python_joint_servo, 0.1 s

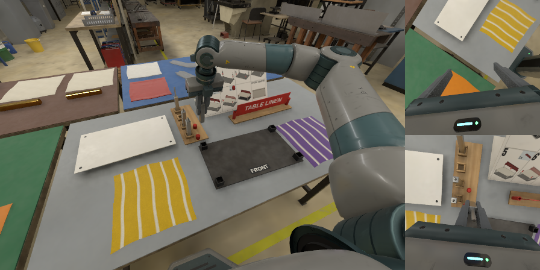R joints 95 40 -89 105 -97 88 64, 647 -192 145, 22 1 -97, 3 -100 0, 20. L joints 81 92 -52 128 -69 93 -4, 407 433 256, 24 -24 -94, -70 -71 0, 128. Torso joints 648. Base. Camera 131 -24 554, 66 -22 -72, -31 -95 0
right.servo_j([1.665, 0.693, -1.550, 1.838, -1.685, 1.530, 1.120])
right.gripper.move(0.020)
left.servo_j([1.413, 1.601, -0.901, 2.230, -1.208, 1.615, -0.074])
left.gripper.move(0.128)
torso.move(0.648)
base.move(0.000, 0.000, 0.000)

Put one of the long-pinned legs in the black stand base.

right.servo_j([1.662, 0.739, -1.553, 2.052, -1.677, 1.548, 1.303])
right.gripper.move(0.000)
left.servo_j([1.416, 1.598, -0.898, 2.228, -1.207, 1.620, -0.072])
torso.move(0.646)
